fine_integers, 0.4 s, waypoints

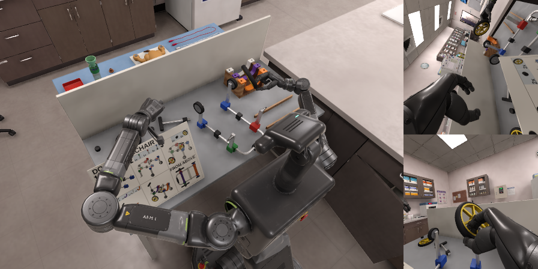R 489 -425 275, 33 83 -45, 82 -1 57, 11, tips 16 32 125, 23 59 125, 7 57 125, -11 43 56, -22 42 51. L 568 125 341, 56 -10 -82, -25 93 -29, 43, tips 15 -18 124, 24 -75 125, 7 -76 125, -10 -40 66, -21 -39 60. Base. Camera -118 404 1179, 46 -37 -81, -59 -81 3
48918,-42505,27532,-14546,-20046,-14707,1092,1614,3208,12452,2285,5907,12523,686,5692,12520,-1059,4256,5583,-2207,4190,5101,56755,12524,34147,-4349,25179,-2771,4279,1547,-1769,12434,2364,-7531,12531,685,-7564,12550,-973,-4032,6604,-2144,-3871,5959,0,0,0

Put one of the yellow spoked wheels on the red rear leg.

41318,-48672,23321,-12608,-16006,-13403,0,1565,5580,11585,2131,4778,12108,533,4475,11908,-1080,4277,5543,-2144,4145,5108,56772,12515,34136,-4355,25178,-2776,4314,1587,-1779,12400,2302,-7472,12534,681,-7593,12560,-982,-4070,6535,-2103,-3920,5930,3,10,0
